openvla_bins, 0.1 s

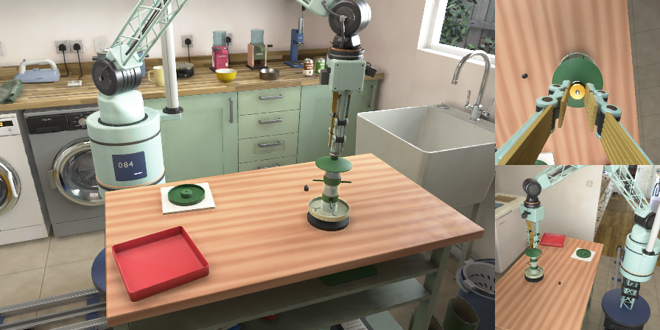R 255 -66 1136, 0 90 44, -1 44 -90, 26. Camera 703, 0 -90 -44

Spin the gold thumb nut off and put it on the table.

128 128 128 128 99 114 0
